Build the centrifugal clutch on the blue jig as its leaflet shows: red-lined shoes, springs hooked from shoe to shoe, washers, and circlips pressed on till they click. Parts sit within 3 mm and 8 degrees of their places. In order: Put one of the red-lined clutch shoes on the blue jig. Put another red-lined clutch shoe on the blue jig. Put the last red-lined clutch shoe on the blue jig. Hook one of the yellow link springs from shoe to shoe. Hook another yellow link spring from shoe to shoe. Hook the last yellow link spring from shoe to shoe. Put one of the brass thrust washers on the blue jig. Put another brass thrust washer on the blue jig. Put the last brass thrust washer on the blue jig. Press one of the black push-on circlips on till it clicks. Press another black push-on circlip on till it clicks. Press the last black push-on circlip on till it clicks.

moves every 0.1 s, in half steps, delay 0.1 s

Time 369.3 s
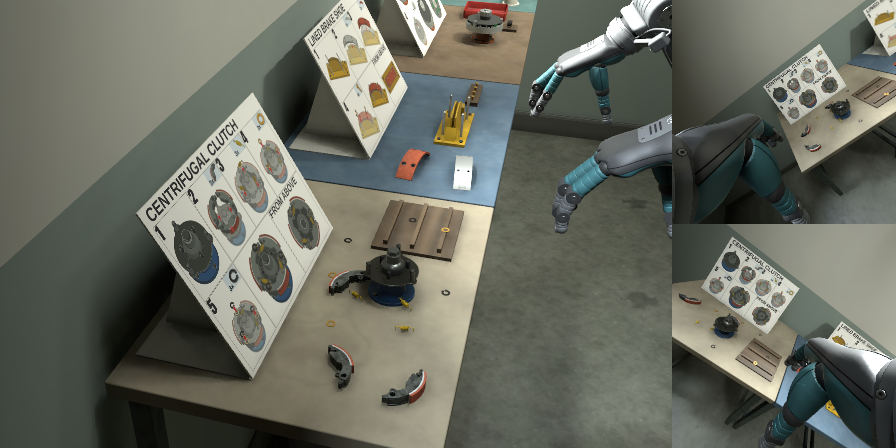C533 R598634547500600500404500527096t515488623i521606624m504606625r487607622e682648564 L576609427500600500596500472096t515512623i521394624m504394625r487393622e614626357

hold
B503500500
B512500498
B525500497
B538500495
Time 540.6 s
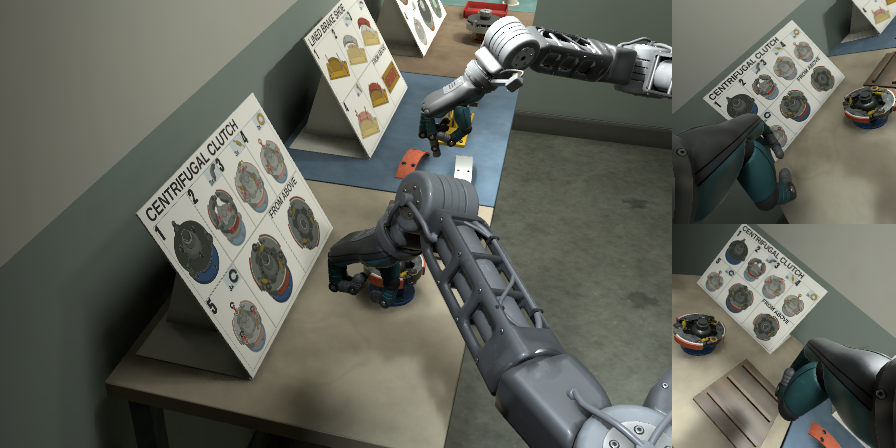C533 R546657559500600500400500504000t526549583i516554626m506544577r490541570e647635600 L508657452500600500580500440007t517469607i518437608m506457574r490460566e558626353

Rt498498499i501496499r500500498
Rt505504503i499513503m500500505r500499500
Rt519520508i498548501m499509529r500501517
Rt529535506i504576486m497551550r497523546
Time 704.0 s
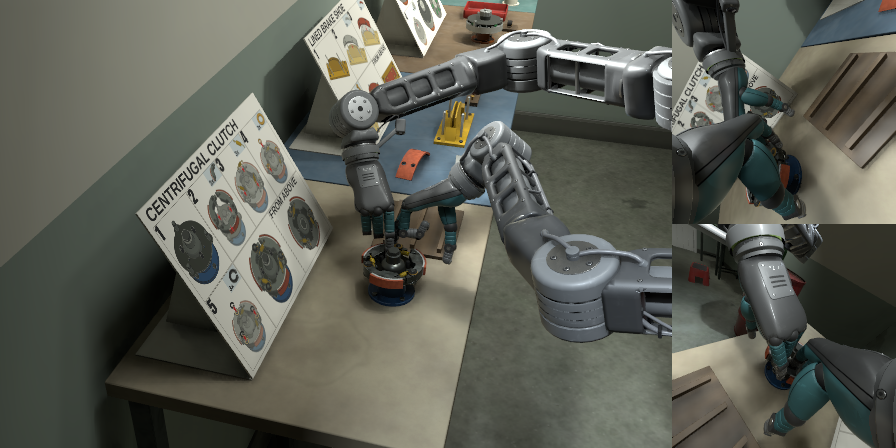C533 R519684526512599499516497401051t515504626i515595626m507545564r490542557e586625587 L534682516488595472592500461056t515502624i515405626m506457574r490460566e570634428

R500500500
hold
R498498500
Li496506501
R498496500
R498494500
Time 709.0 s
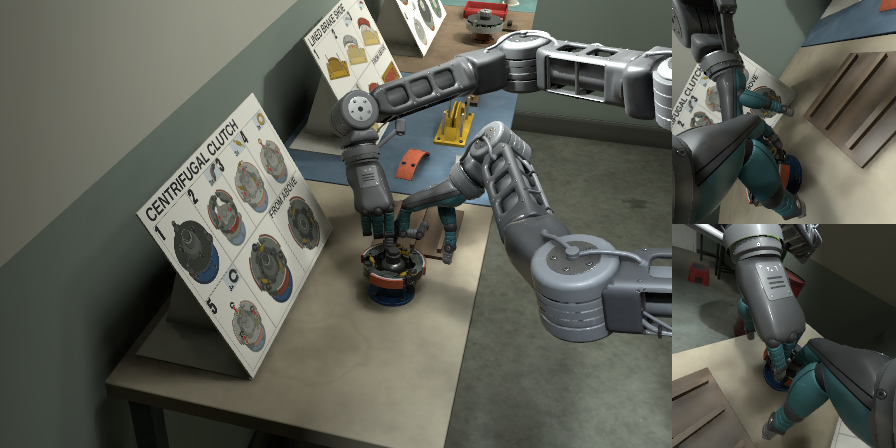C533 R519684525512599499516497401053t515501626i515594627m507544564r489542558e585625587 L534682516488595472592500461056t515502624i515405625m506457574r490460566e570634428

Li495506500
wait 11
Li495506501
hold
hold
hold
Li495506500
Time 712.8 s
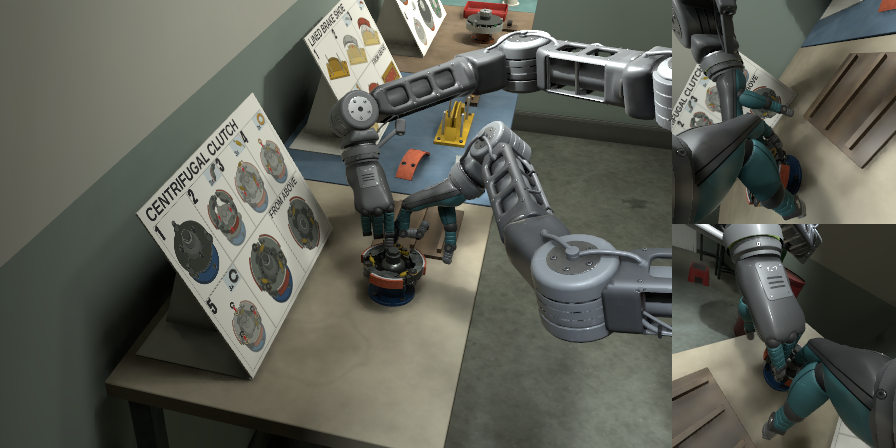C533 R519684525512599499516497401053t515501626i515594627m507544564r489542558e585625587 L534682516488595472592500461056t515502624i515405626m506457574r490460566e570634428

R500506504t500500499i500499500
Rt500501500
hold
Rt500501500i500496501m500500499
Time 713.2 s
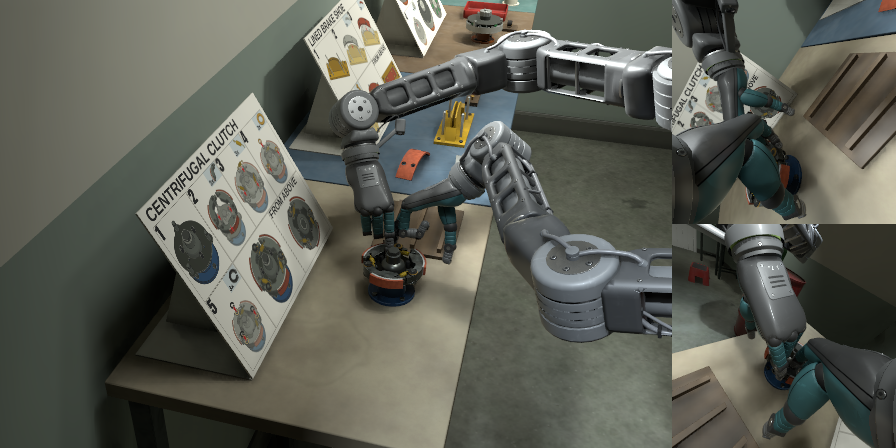C533 R519684526512599499516497401054t515501626i515596626m507544565r489542558e586625587 L534682516488595472592500461056t515502624i515405626m506457574r490460566e570634428

hold
hold
hold
R500506500
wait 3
Li496505499
hold
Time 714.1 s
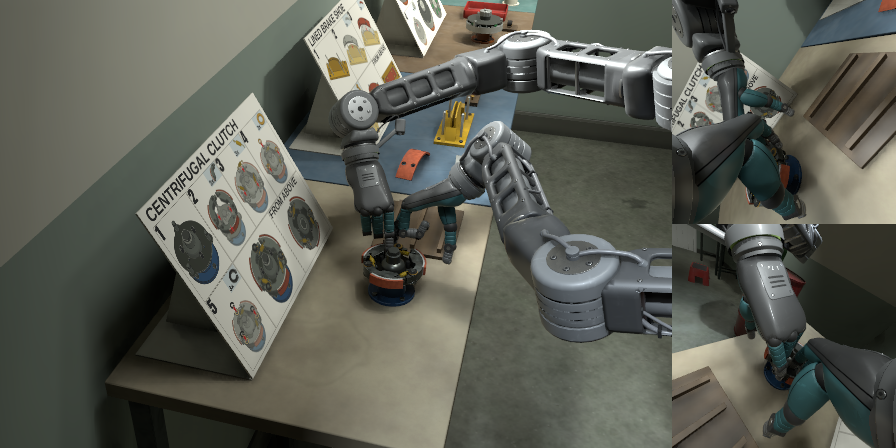C533 R519684526512599499516497401053t515502626i515596627m507544564r489542558e586625587 L534682516488595472592500461056t515502624i515405626m506457574r490460566e570634428

hold
Li496506500
hold
Li496506501
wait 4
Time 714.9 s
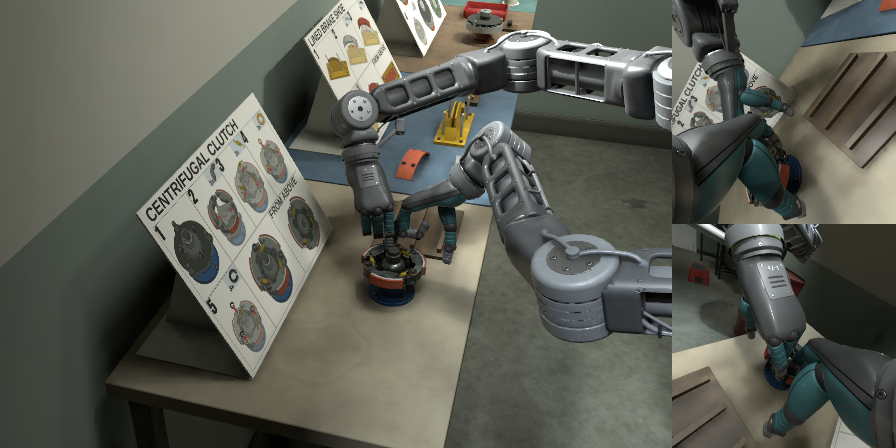C533 R519684526512599499516497401053t515502626i515596627m507544564r489542558e586625587 L534682516488595472592500461056t515502624i515405625m506457574r490460566e570634428

hold
hold
hold
hold
R500504498
hold
hold
R500502498
hold
hold
Li496506501
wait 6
Li497506499
hold
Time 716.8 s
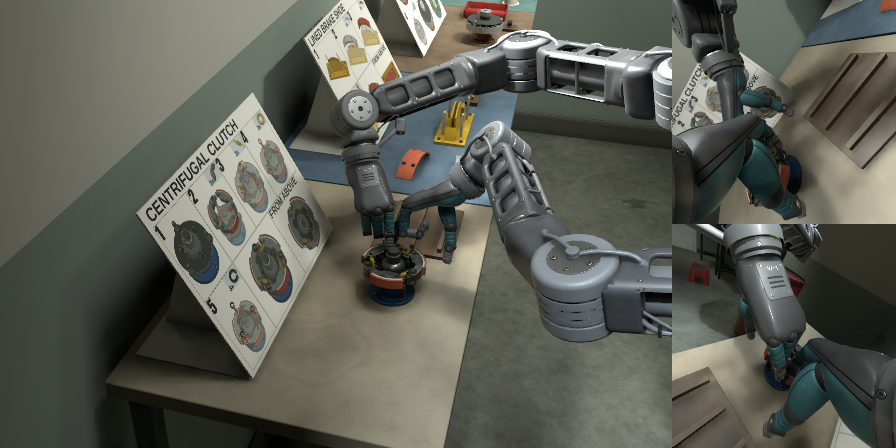C533 R519684526512599499516497401053t515502626i515595627m507544564r489542558e585625587 L534682516488595472592500461056t515502624i515405626m506457574r490460566e570634428

hold
Li496505500
hold
hold
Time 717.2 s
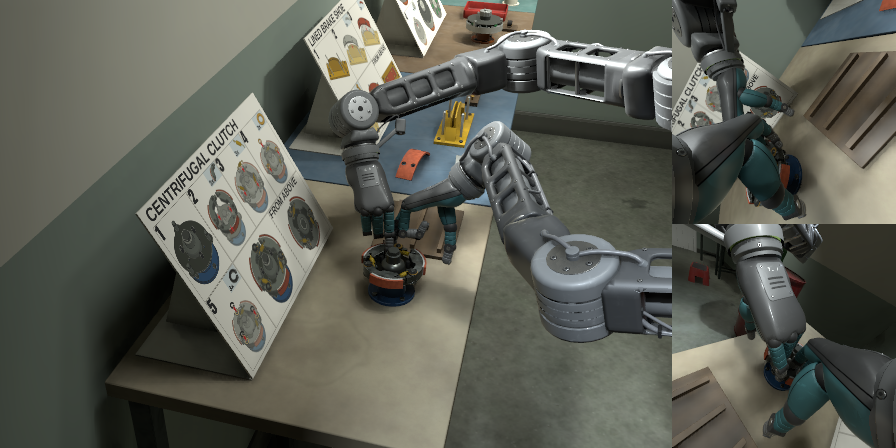C533 R519684526512599499516497401053t515502626i515595627m507544564r489542558e585625587 L534682516488595472592500461056t515502624i515405625m506457574r490460566e570634428

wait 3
R500502498506500498500 Li495506501
R500502496512500496500
R500502494514500496500
R500502496516500496500
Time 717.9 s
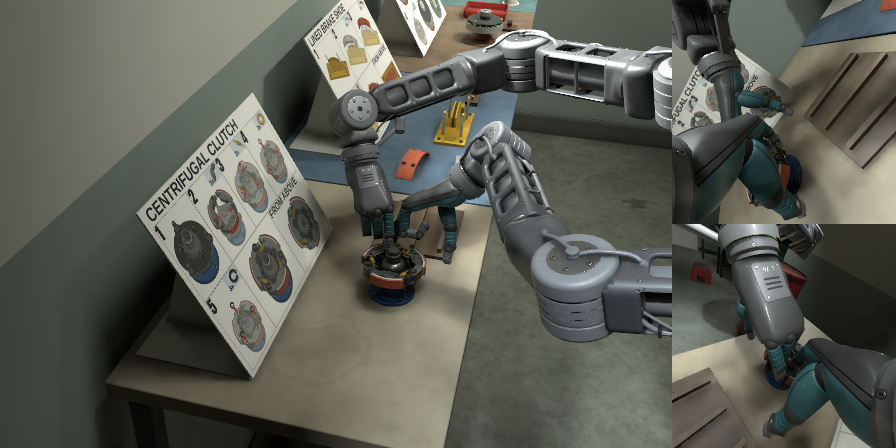C533 R519683525513599504515502401053t515502626i515595627m507544564r489542558e585625586 L534682516488595472592500461056t515502624i515405626m506457574r490460566e570634428

R500502496516500494500
R500502496516500494500
R500502498516500496500
R500502498516500496500
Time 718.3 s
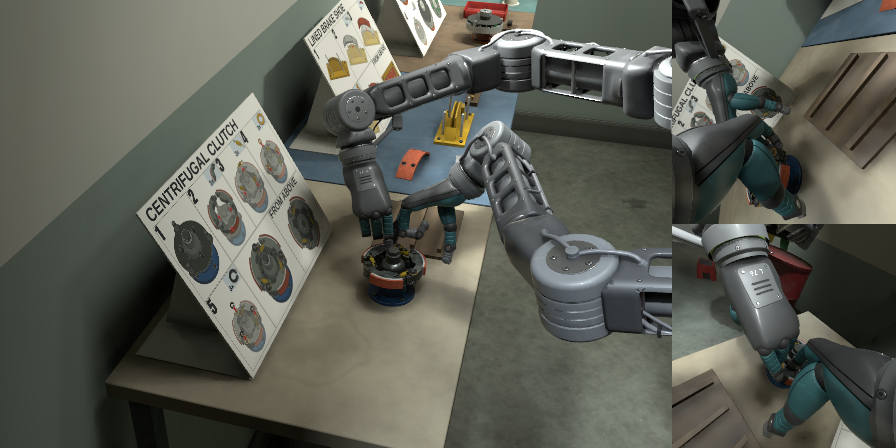C533 R519682525516598513516511402053t515502626i515596627m507544564r489542558e582624584 L534682516488595472592500461055t515502624i515405626m506457574r490460566e570634428

hold
hold
hold
hold
Li496505500
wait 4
Li496504500
hold
hold
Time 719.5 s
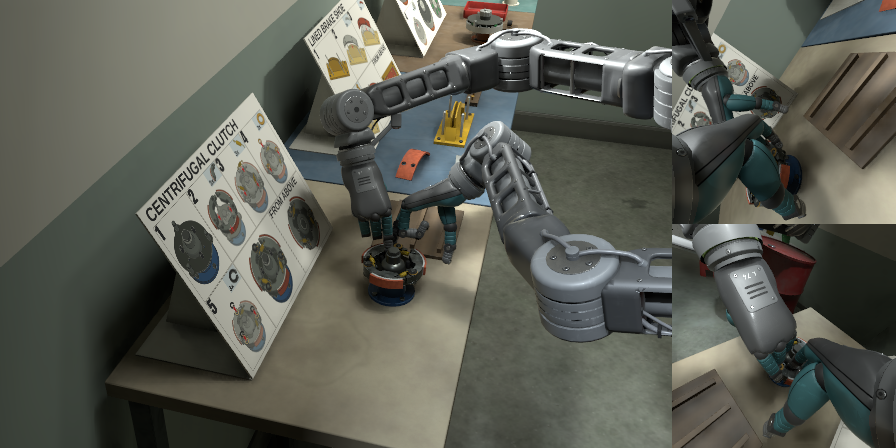C533 R519682525517597518516515402053t515502626i515596627m507544564r489542558e580623583 L534682516488595472592500461056t515502624i515405625m506457574r490460566e570634428

hold
Li495504499
hold
R500506500 Li495504500
R500504502
hold
R500504504
R500504504
R500504506
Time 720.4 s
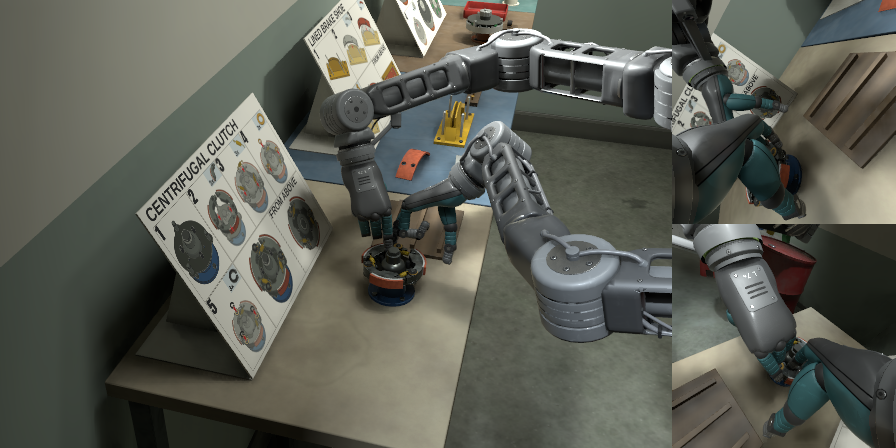C533 R519682526517597518516515402053t515502626i515597626m507544564r489542558e580623583 L534682516488595472592500461056t515502624i515404625m506457574r490460566e570634428

R500504506
R500504506 Li496505500
hold
hold
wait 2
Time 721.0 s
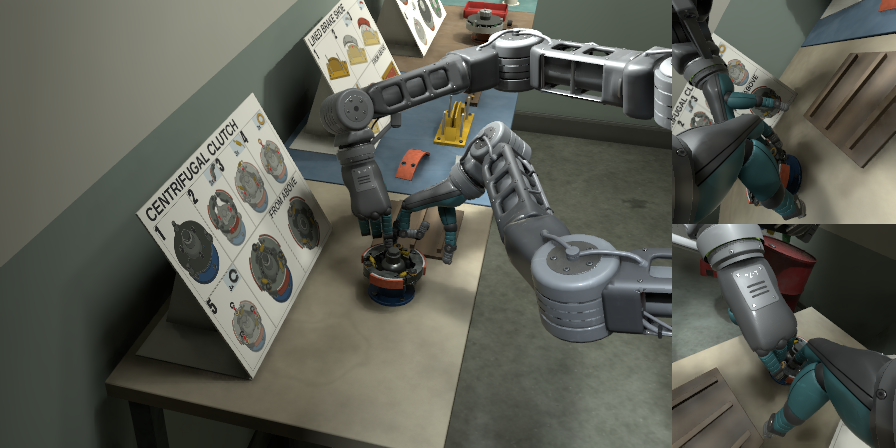C533 R519682526517597518516515403054t515502626i515598626m507544564r489542558e580623583 L534682516488595472592500461056t515502624i515404625m506457574r490460566e570634428

Li496506500
hold
hold
Li495506500
hold
Li495506501
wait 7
Li496506499
hold
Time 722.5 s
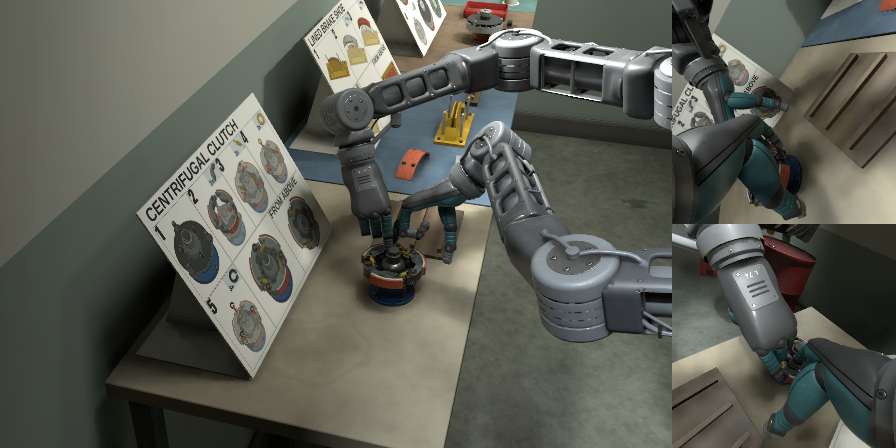C533 R519682526517597518516515403054t515502626i515598626m507544564r489542558e580623583 L534682516488595472592500461056t515502624i515405626m506457574r490460566e570634428

hold
Li495506500
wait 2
L496500492
L496500496i495507501
R500502502 L498500498
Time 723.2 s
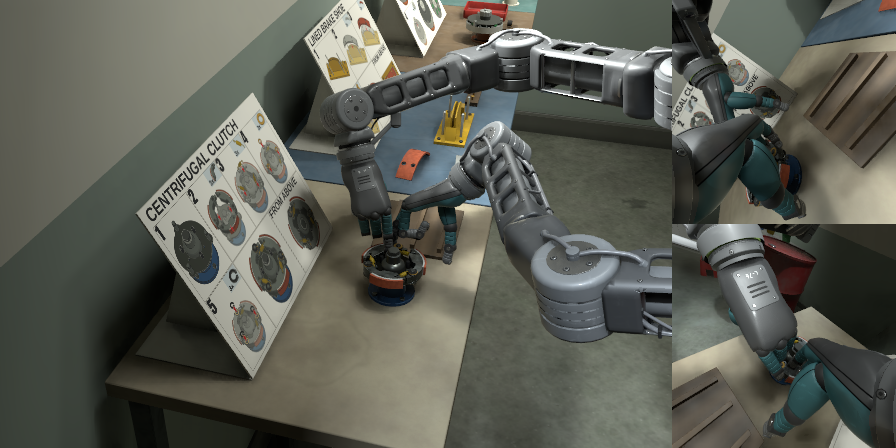C533 R519682526517597518516515403054t515502626i515598626m507544564r489542558e580623583 L534682516488595472592500461056t515502624i515404625m506457574r490460566e570634428

L500500498
R500502500 L500502500
L502502502
L502500502i498505500
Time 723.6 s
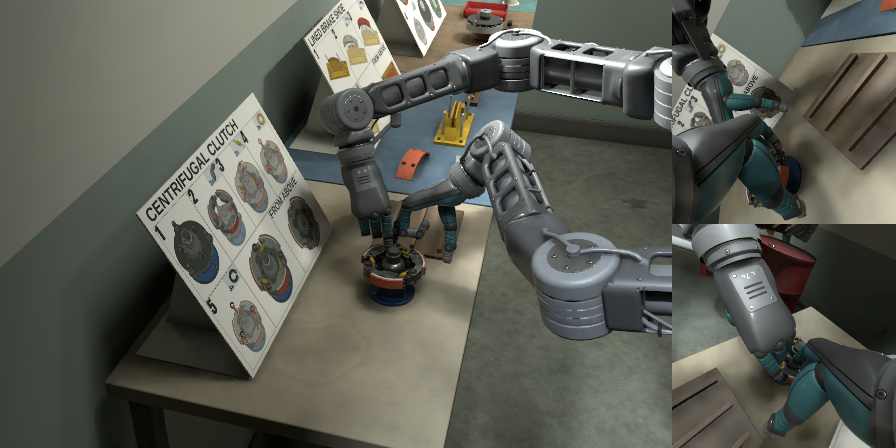C533 R518682526517597518516516403054t515502626i515598626m507544564r489542558e580623583 L534682517488595472592500462055t515502624i513406625m506457574r490460566e570634429

R502504504 L504500502
L506500506i500504500
L508498510
L508498508i501501501
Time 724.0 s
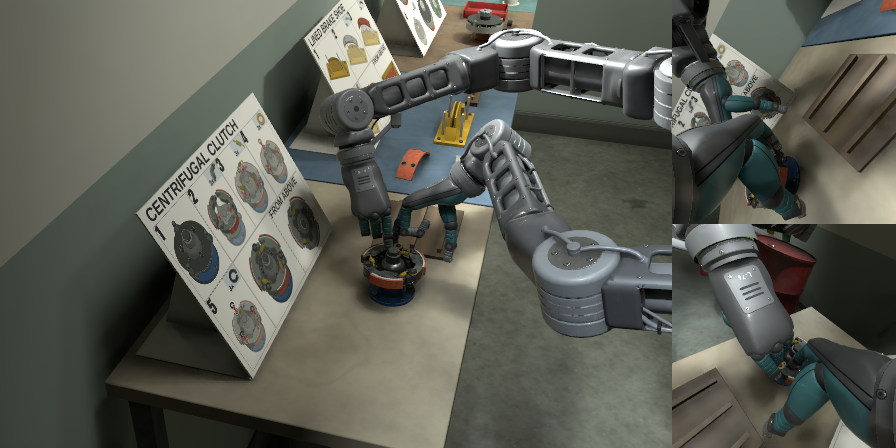C533 R518682526517597518516516403054t515502626i515597626m507544564r489542558e580623583 L535682518488595472593500462054t515502624i512408625m506457574r490460566e571634431

Li502497500
R500504504 Li503496500
hold
Li501498500
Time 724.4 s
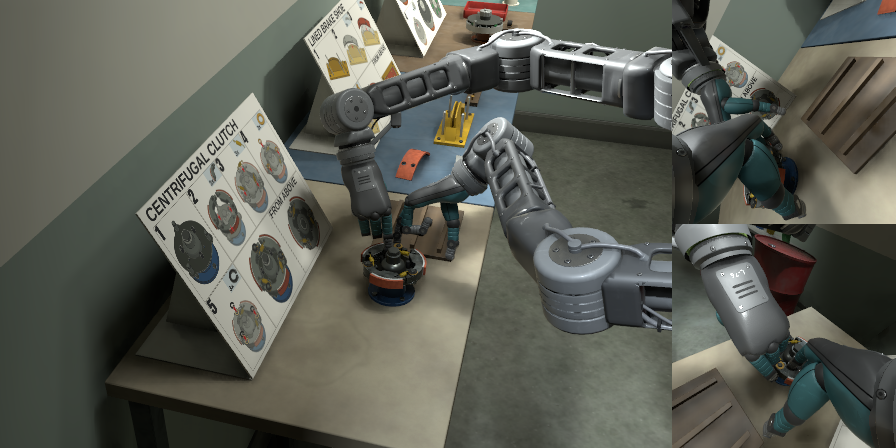C533 R518682526517597518516515402053t515502626i515596627m507544564r489542558e581623583 L536682519488595472593500463055t515502624i514407626m506457574r490460566e571634432

hold
hold
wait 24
R500502504506500498500
R500500504510500498500
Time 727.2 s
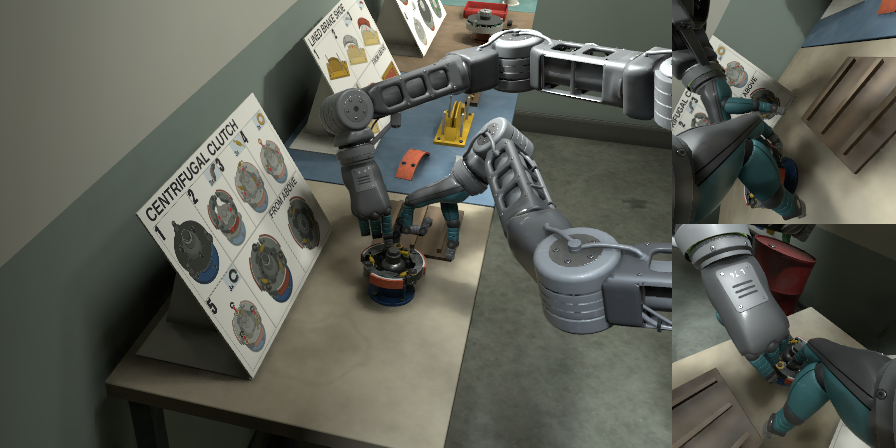C533 R518682526517597518516515402053t515502626i515597627m507544564r489542558e580623583 L536682519488595472593500463056t515502624i515405626m506457574r490460566e571634432

hold
R500502506
hold
hold
R500502506 L500500502
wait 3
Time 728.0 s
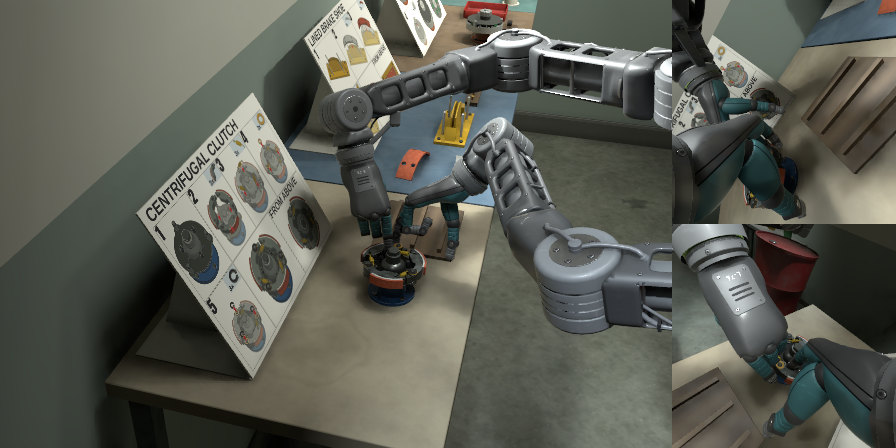C533 R518681526518596522516519403054t515502626i515597626m507544564r489542558e580623582 L536682519488595472593500463056t515502624i515405626m506457574r490460566e571634432

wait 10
R500500504
R500500502
R500498500t500497500i500498501m500500502r501499501
R500498500t500493499i500502499m500500506r501499505
Rt500491498i500505498r501498507
R500498502m500500506r500499506
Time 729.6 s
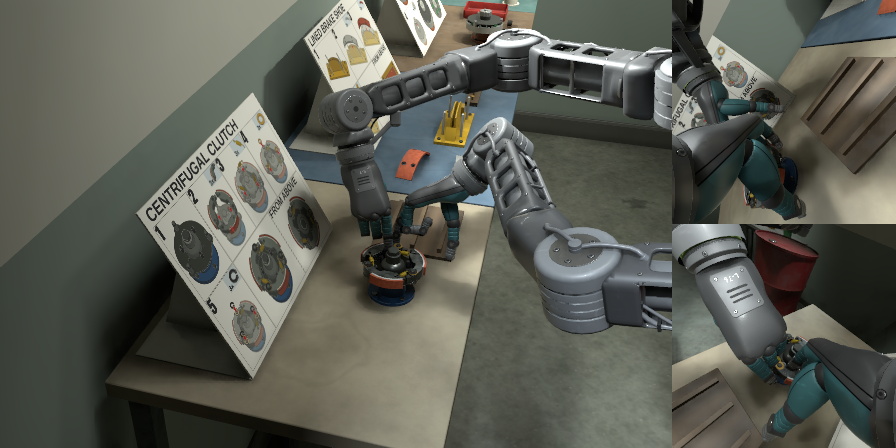C533 R518681526518596522516519403058t515498626i515596626m507544568r490541561e579623582 L536682519488595472593500463056t515502624i515405626m506457574r490460566e571634432

R500496502i500506498m500499505r500499504
R500496500i500506498
R500496500i500506498
R500494500i500505498
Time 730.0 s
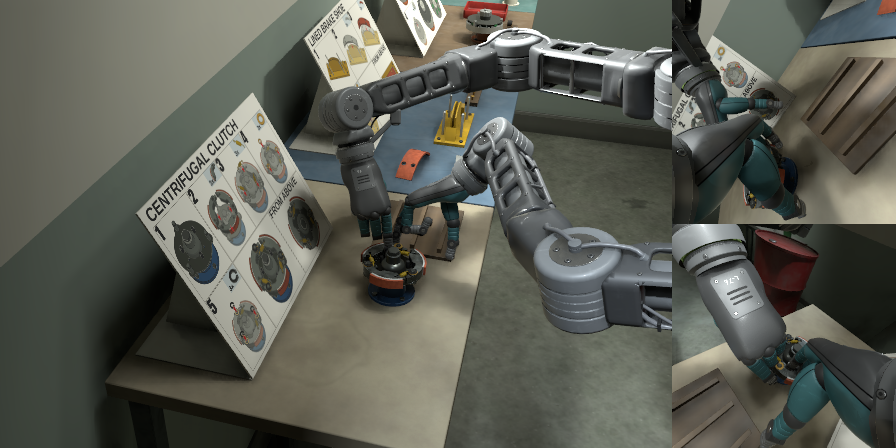C533 R518680526518596522516520403064t515493624i515599626m507543574r490540566e579622582 L536682519488595472593500463056t515502624i515405626m506457574r490460566e571634432

R500488500i500503499
R500484500i500502499e500488502
R500480500
R498476502
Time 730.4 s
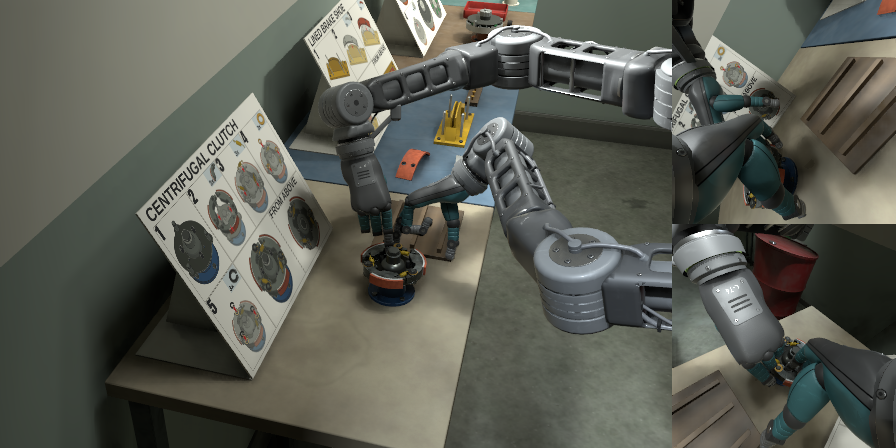C533 R518678526518596522516520403063t515493624i515598626m507543574r490540566e579621582 L536682519488595472593500463056t515502624i515405626m506457574r490460566e571634432

R492474502
R488478502
R490486502
hold
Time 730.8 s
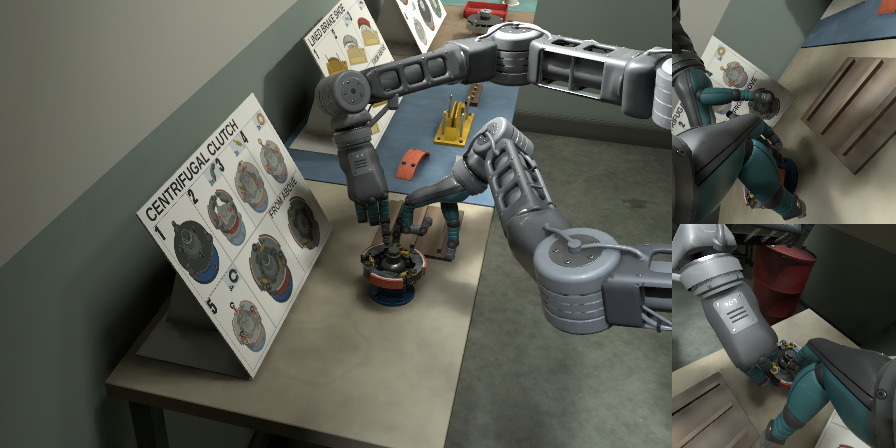C533 R517673527518596522516519403063t515493624i515597626m507543574r490540566e579620582 L536682519488595472593500463056t515502624i515405626m506457574r490460566e571634432

hold
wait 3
R500500502
hold
hold
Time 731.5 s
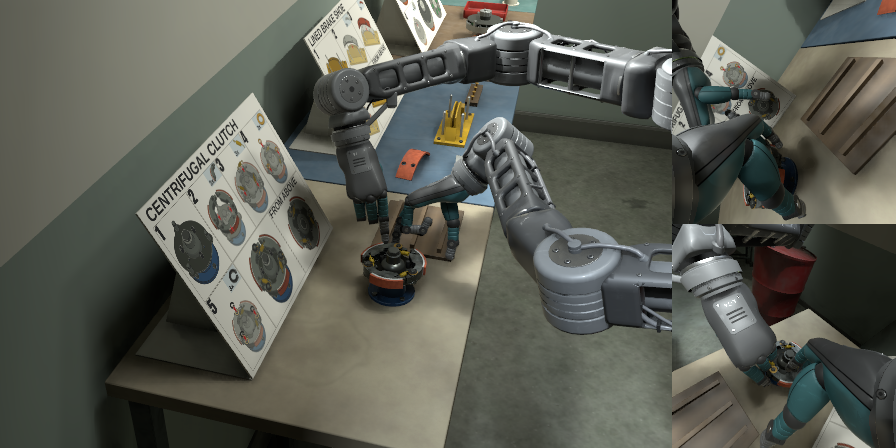C533 R517673527518596522516519403063t515493624i515597626m507543574r490540566e578619582 L536682519488595472593500463056t515502624i515405626m506457574r490460566e571634432

R500500502
hold
L500496500
L504478504
L510456506502500500500
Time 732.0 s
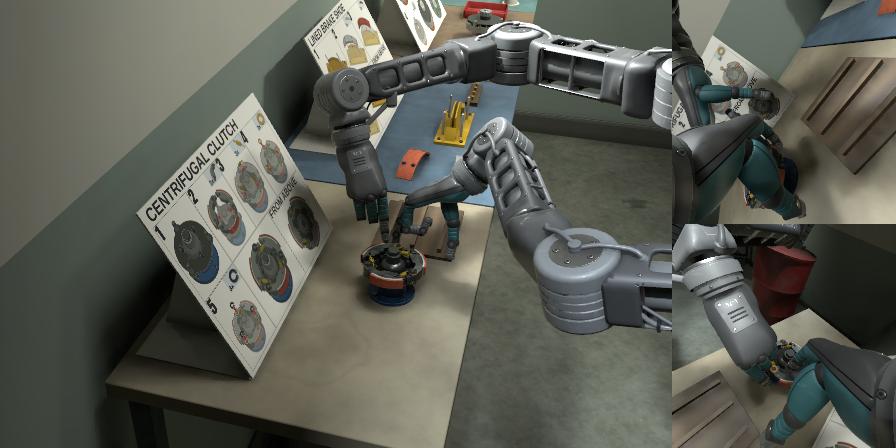C533 R517673527518596522516519403063t515493624i515597626m507543574r490540566e579619582 L536682519488595472593500463056t515502624i515405626m506457574r490460566e571634432

L522436499506500498500e484458488
L533428479510500496500e473446465
L539432449514500494500e464442435
L540444425516498492500e462442409
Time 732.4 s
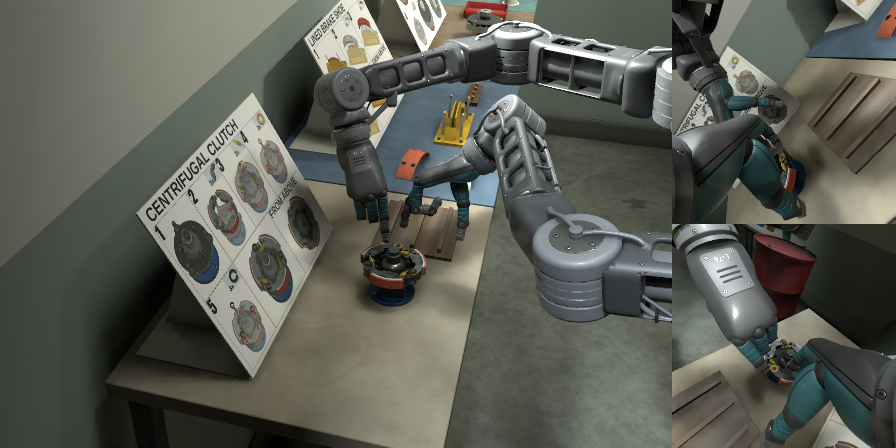C533 R517673527518596522516519403063t515493624i515597626m507543574r490540566e579619582 L540670518489596475593501463056t515502624i515405626m506457574r490460566e568627429

L522462403514496492500e467452391
L503478392510496494500e477456385
Re500504500 L489490386506494494500e487472382
L483494386506494496500e497488380
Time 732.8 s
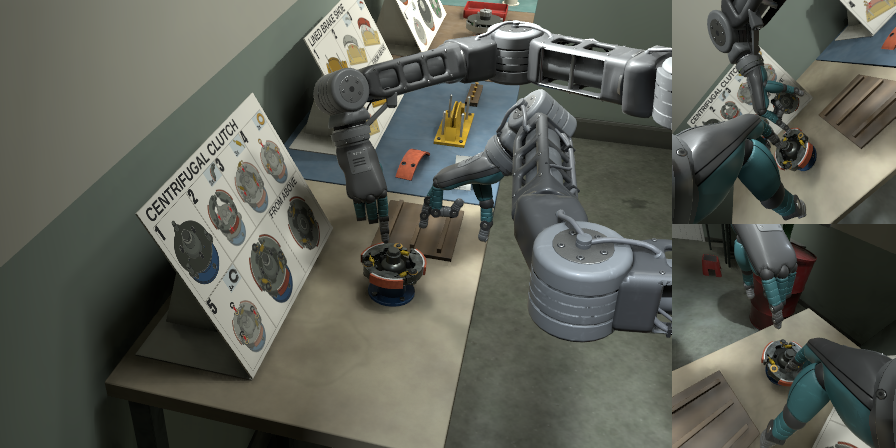C533 R517673527518596522516519403063t515493624i515597626m507543574r490540566e579619582 L545661501493599485593501464056t515502624i515405626m506456574r490460566e562617407

L483498384506494496500e507506378
R502498498500502500500 L483492384506494496500e517504376
R506502500500512504500 L481498383506494496500e527516379
R514500502498524510500 L481496385506494496500e537522381
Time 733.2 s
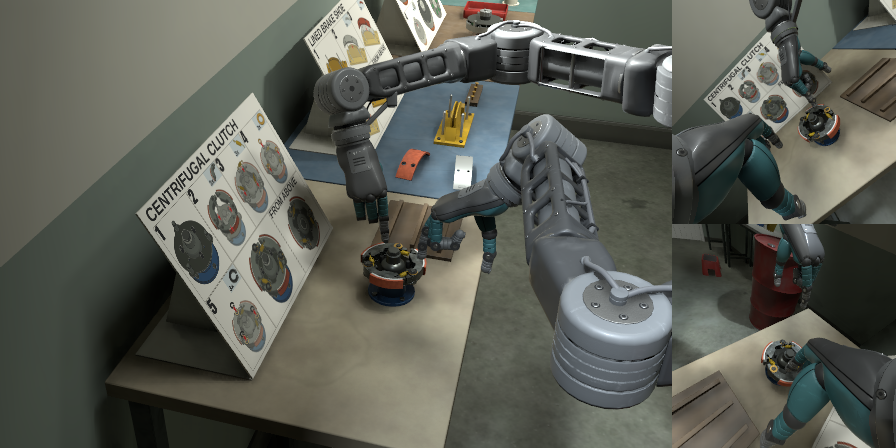C533 R517673527518596522516519403063t515493624i515597626m507543574r490540566e579619582 L542660477495599490595501468056t515502624i515405626m506456574r490460566e563616382

R522502505496540514500 L483496386506494496500e547518383
R528502503493552520500 L483494386504494498500e555506389
R532506499491562522500 L481496385504494498500e563500396
R536506495489568524500 L481494387506494496500e571496400
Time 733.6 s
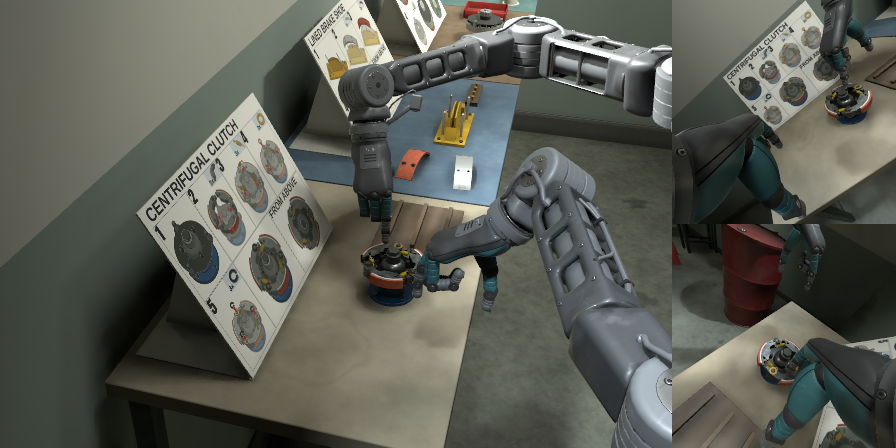C533 R520673527513598516488517402063t515492624i515597626m507543574r490540566e589619590 L538659453497600495596501472056t515502624i515405626m506456574r490460566e572619358

R536510491489572524500 L483496394506496496500
R534510487489574522500 L484496404504496498500
R530508483488570518500 L488496426502496498500
R524508481488566516500 L489498444502496498500
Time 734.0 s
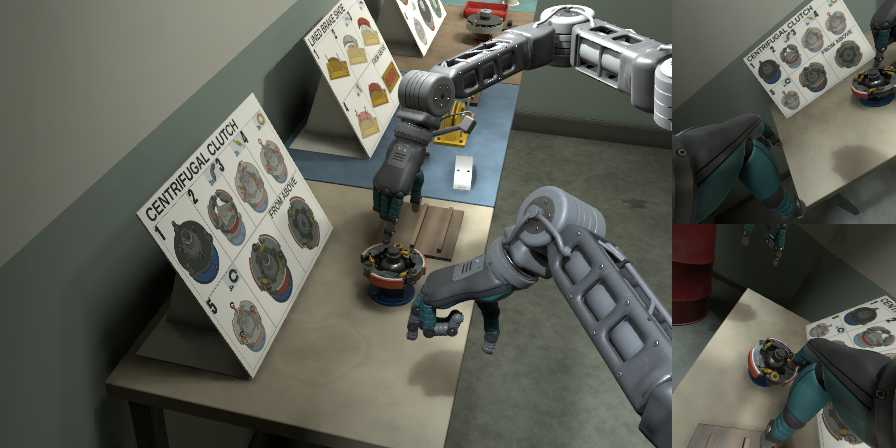C533 R527675525502600505440505420063t515492624i515597626m507543574r490540566e608617600 L535658431499600499597500475056t515502624i515405626m506457574r490460566e587619339

R520508481490566514500 L493498466
R519508476490566512500
R515508474490566510500 L500500498500500500500
R511506474490566510500
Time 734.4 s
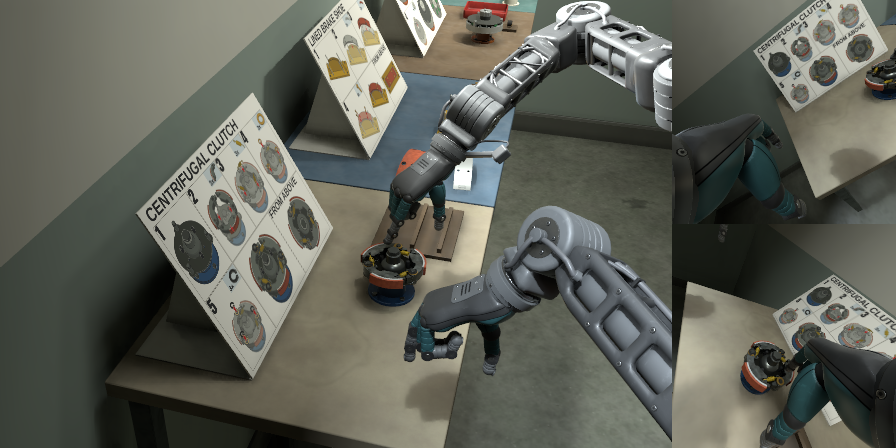C533 R532677521492600499411493456063t515492624i515597626m507543574r490540566e615616601 L533658423500600500597500477056t515502624i515405626m506456574r490460566e593619334

R507504476490562510500
R505502478490550508500
R500504484494536504500e456510485
R500508492496522502500e470506487
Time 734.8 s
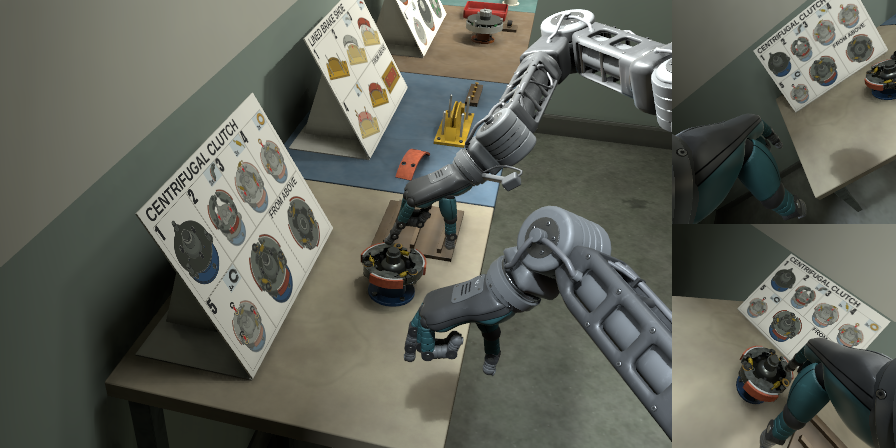C533 R533677515485599496401485497063t515492624i515597626m507543574r490540566e608620599 L533658424500600500597500477056t515502624i515405626m506457574r490460566e593619334

R498510496498512502500
R502516498
R500512500
hold
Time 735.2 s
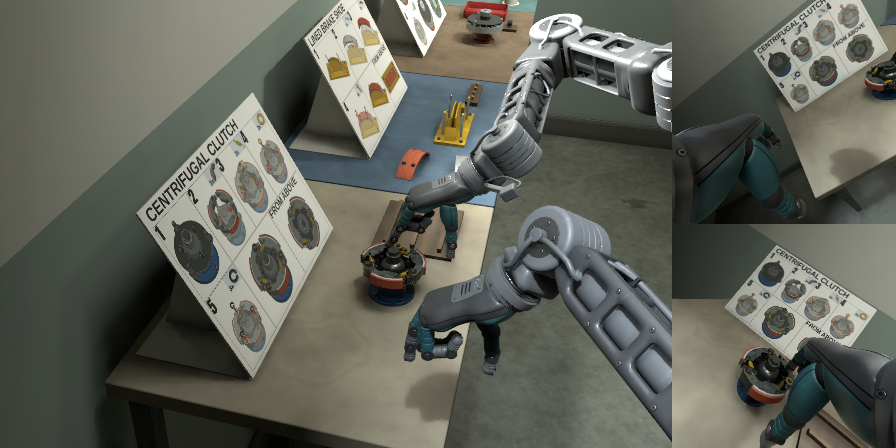C533 R533680514483599495402484508063t515492624i515597626m507543574r490540566e603622597 L533658424500600500597500477056t515502624i515405626m506456574r490460566e593619334

hold
R500500500
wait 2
R500502498
R500506496
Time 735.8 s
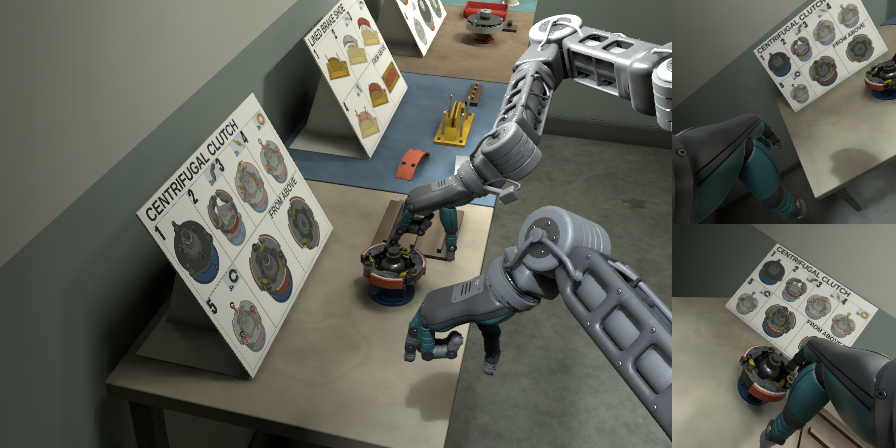C533 R533680514483599496402484508063t515492624i515597626m507543574r490540566e603622597 L533658424500600500597500477056t515502624i515405626m506457574r490460566e593619334

R500510496
R500514496
R500514498
R500514500
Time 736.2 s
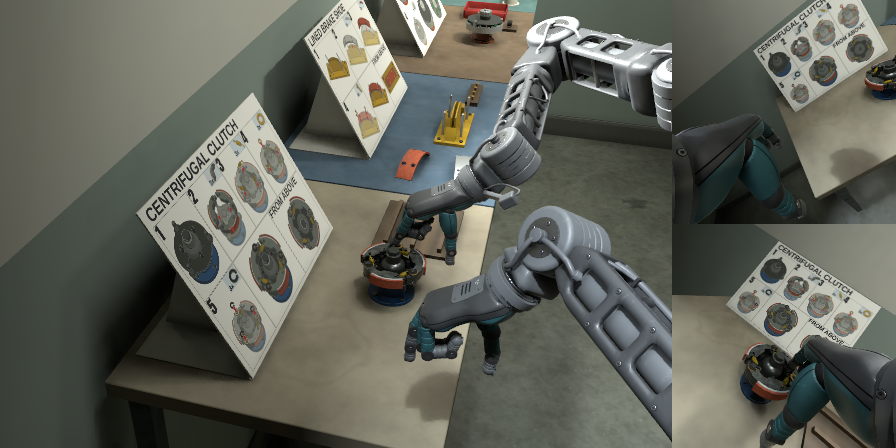C533 R533683513484599496402484508063t515492624i515597626m507543574r490540566e602623597 L533658424500600500597500477056t515502624i515405626m506456574r490460566e593619334

R500512500
R500510500
R500508500
Ri500505498
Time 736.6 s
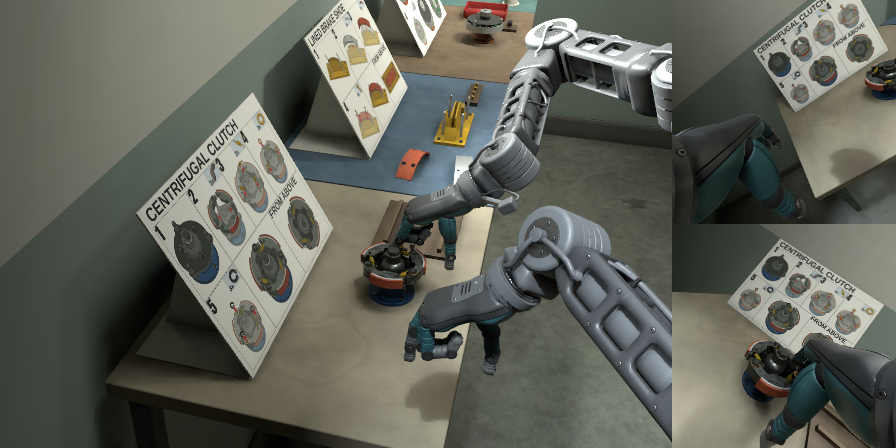C533 R533685513483599496402484507063t515492624i515597626m507543574r490540566e602624596 L533658424500600500597500477056t515502624i515405626m506456574r490460566e593619334

R500504500
Ri499506498
Ri499506498
Ri499507497
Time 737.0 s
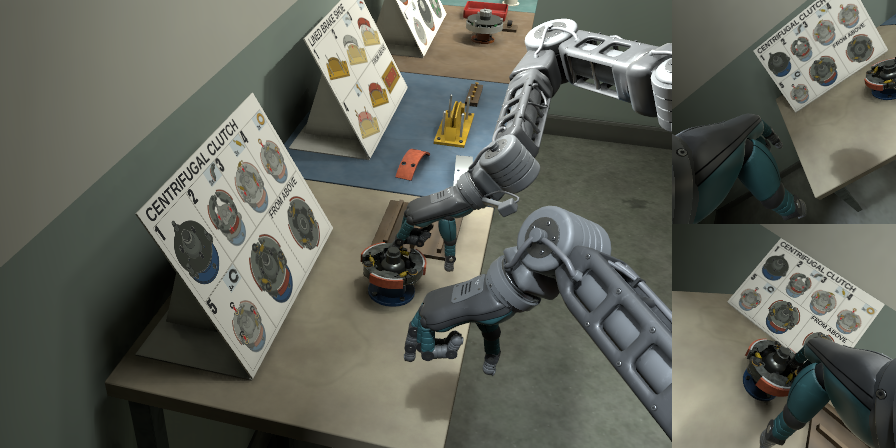C533 R533685513483598496402484507063t515492624i515598626m507543574r490540566e602624596 L533658424500600500597500477056t515502624i515405626m506456574r490460566e593619334

hold
Ri500507497
R498500502500502498500
Ri500507497
R498500502500502496500i499507497
R500500502500504496500i499508496
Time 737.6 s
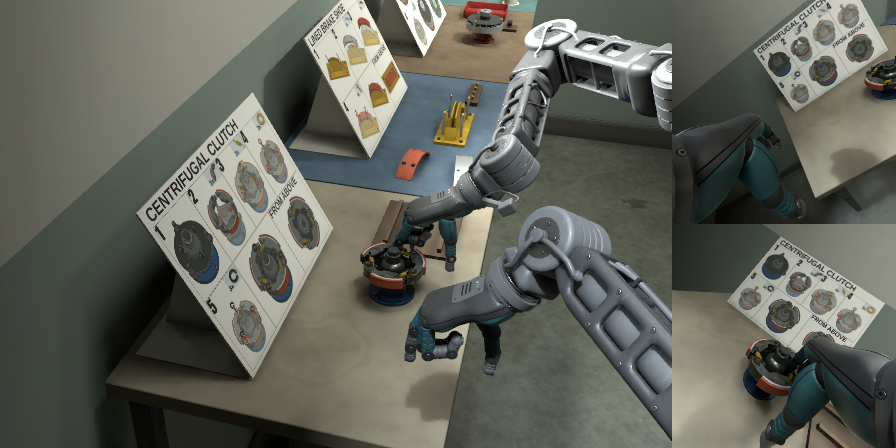C533 R533685513484599496402484508064t515492624i515599626m507543574r490540566e602624596 L533658424500600500597500477056t515502624i515405626m506457574r490460566e593619334

R500500502500508498500i499508496
R498502500500510500500i499509496
R498502500500510500500i499509496
R498502502500512500500i498509495
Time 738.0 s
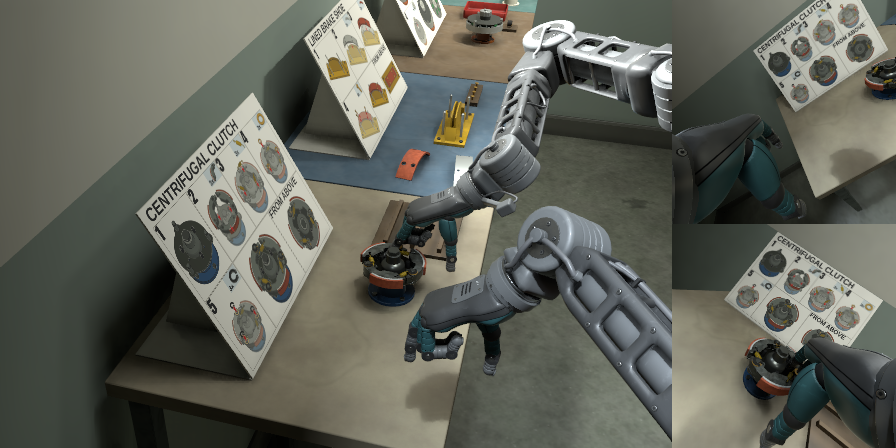C533 R534685513485599496402486512065t515492624i516601625m507543574r490540566e600625596 L533658423500600500597500477056t515502624i515405626m506457574r490460566e593619334

R498500502500516500500i498510495
R498500500502516500500i498510495
R498500502502516500500i497510494
R496500504i497510494
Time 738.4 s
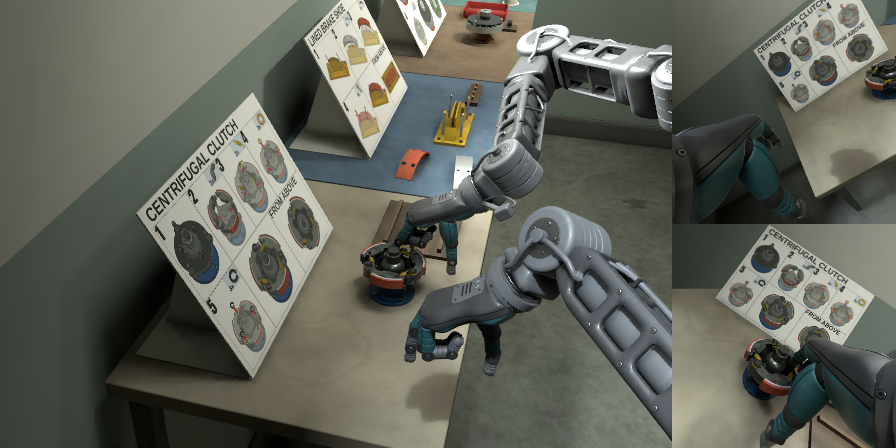C533 R534685512485599497403486520065t515493624i516602625m507543574r490540566e597626594 L533658423500600500597500477056t515502624i515405626m506457574r490460566e593619334

Ri496510494
hold
Ri496509496
Ri495508497
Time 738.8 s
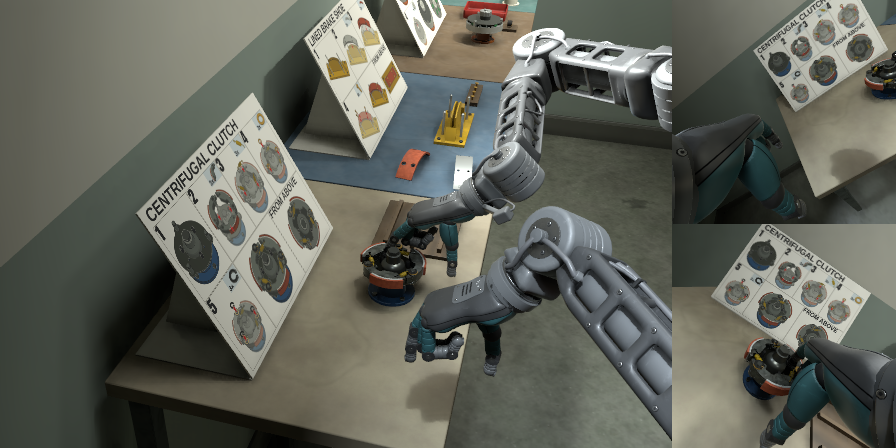C533 R534686512485599498404486523066t515493624i517604622m507543574r490540566e596627593 L533658423500600500597500477056t515502624i515405626m506457574r490460566e593619334

Ri495507498
Ri495506498
Ri495505498
Ri495505498
R498500506i495505498
